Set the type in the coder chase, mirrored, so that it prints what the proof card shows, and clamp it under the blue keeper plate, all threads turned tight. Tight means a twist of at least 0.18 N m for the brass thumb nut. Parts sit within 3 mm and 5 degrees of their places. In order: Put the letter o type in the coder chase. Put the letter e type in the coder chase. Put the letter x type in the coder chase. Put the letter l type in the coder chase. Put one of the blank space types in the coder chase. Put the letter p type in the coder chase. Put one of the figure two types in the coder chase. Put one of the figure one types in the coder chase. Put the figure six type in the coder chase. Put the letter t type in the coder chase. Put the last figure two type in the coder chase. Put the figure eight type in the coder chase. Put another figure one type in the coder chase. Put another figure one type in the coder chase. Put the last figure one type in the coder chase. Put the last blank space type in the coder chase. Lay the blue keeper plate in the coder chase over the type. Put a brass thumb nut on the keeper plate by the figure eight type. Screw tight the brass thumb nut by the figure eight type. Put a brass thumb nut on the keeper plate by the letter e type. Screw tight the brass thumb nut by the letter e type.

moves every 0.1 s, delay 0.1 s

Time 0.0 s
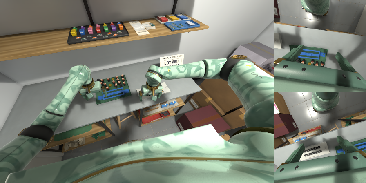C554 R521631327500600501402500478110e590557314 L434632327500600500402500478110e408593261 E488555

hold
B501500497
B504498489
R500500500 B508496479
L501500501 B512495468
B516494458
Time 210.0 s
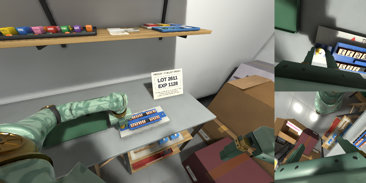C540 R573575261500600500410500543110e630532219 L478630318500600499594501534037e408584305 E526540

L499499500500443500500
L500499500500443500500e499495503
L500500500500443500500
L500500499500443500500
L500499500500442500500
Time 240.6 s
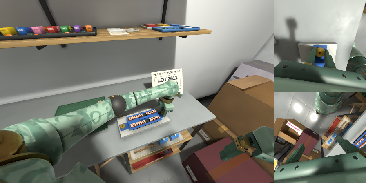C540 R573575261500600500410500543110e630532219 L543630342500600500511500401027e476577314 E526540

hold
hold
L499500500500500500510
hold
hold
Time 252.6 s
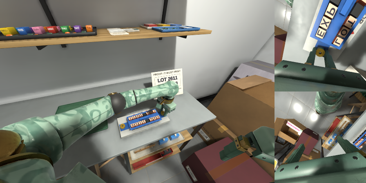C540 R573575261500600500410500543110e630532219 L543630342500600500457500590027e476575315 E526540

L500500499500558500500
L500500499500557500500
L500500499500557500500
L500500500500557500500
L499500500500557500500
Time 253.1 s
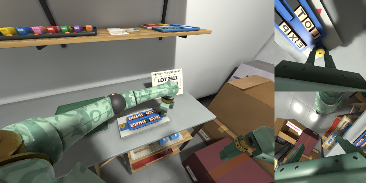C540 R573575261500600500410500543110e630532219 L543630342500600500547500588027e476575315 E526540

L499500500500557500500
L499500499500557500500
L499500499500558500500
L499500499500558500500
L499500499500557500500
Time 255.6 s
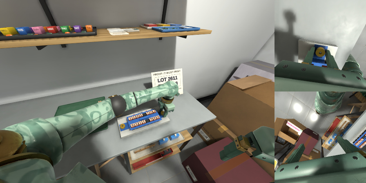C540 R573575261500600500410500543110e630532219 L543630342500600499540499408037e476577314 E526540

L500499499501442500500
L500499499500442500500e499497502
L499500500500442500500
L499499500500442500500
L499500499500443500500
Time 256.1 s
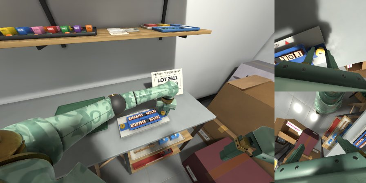C540 R573575261500600500410500543110e630532219 L543630342500600500598500478037e476576315 E526540

L500499499500443500500
L500499500500442500500
L500499500500442500500
L500500500500442500500
L500500500500442500500
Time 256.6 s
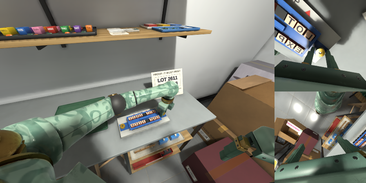C540 R573575261500600500410500543110e630532219 L543630342500600500560500580037e476576315 E526540

L500499499500443500500
L500499499500442500500
L499499500500442500500
L499499500500442500500
L500499500500442500500
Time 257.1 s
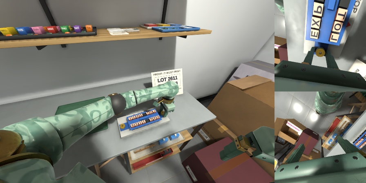C540 R573575261500600500410500543110e630532219 L543630342500600500460500592037e476575315 E526540

L500500499500442500500e499496503
L500500499500444500500
L499499500500452500500
L500499500500462499463
L500499499500478499500
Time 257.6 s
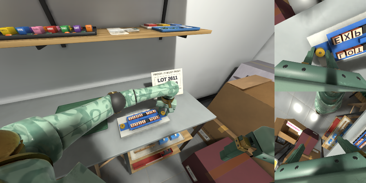C540 R573575261500600500410500543110e630532219 L543630342499600499404500527037e476574316 E526540

hold
hold
L500499499500503500500
L500499499500516500500
L500499499500531500500
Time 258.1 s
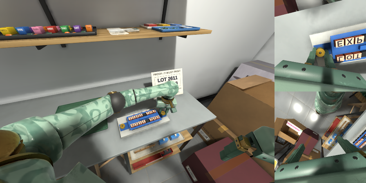C540 R573575261500600500410500543110e630532219 L543630342500600500401500511027e475574316 E526540

L500500499500545500500
L500500499500553500500
L500500499500557500500
L499500499500558500500
L499500499500559500500
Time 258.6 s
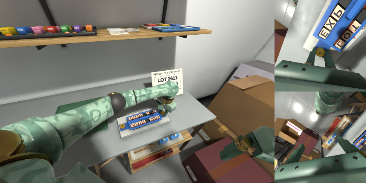C540 R573575261500600500410500543110e630532219 L543630342500600499437500578027e476574316 E526540

L499500499500558500500
L499500499500558500500
L499500499500558500500
L499500499500559500500
L499500500500559500500
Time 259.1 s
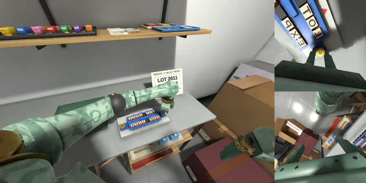C540 R573575261500600500410500543110e630532219 L543630342500600499546500589027e476575315 E526540

L499500500500558500500
L499500500500557500500
L499500500500553500500
L499500500500549500500
L499500500500543500500
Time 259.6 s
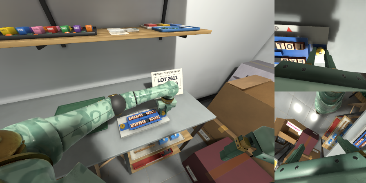C540 R573575261500600500410500543110e630532219 L543630342500600499600500508027e476576315 E526540

L499500500500537500500
L499500500500532500500
L499500500500528500500
L499500500500525500500
L499500500500522500500
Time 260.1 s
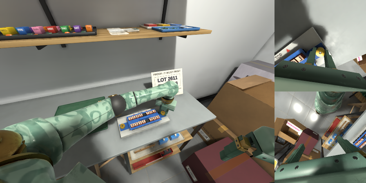C540 R573575261500600500410500543110e630532219 L543630342500600500587500451027e476576314 E526540

L499500500500514500500
hold
hold
L499500499500502500510
hold
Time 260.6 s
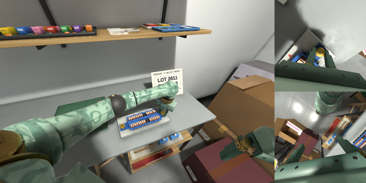C540 R573575261500600500410500543110e630532219 L543630342500600500579500439028e476576314 E526540

hold
hold
L500498500
L500492500
L500484500
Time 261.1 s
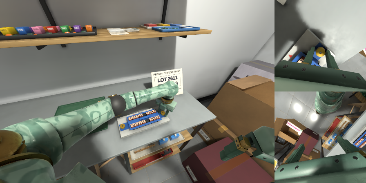C540 R573575261500600500410500543110e630532219 L543630342500600499578500437038e476577314 E526540

L500477499
L499473498500500500503
L498471493
L496471485
L494468476
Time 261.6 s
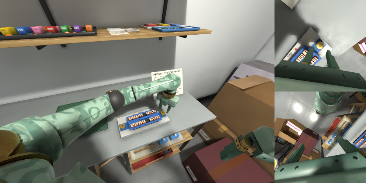C540 R573575261500600500410500543110e630532219 L542617340500600500578500437041e475572317 E526540

L492465467
L490461459
L488460454
L488463456
L489469461
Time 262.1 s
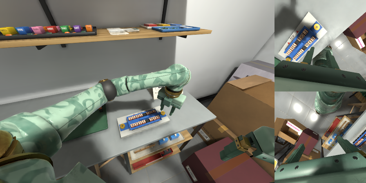C540 R573575261500600500410500543110e630532219 L538600323501600501578500437041e468562323 E526540

L491478469
L493485475
L495492482
L497498487
L498503492
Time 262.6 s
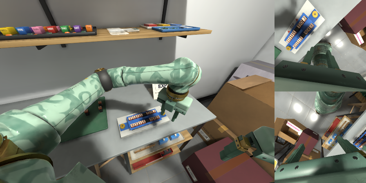C540 R573575261500600500410500543110e630532219 L534590308500600500578500437041e466552326 E526540

L499504495
L500503498
hold
hold
hold
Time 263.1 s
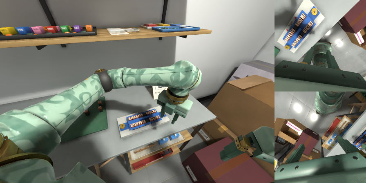C540 R573575261500600500410500543110e630532219 L534591306500600499578500437041e466552326 E526540

hold
hold
hold
hold
hold
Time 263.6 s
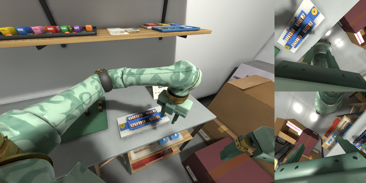C540 R573575261500600500410500543110e630532219 L534591306500600499578500437041e466552326 E526540

hold
hold
hold
hold
hold
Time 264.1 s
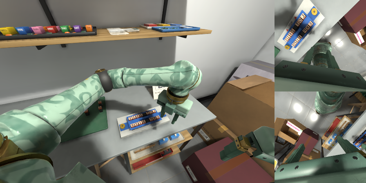C540 R573575261500600500410500543110e630532219 L534591306500600499578500437041e466552326 E526540

done
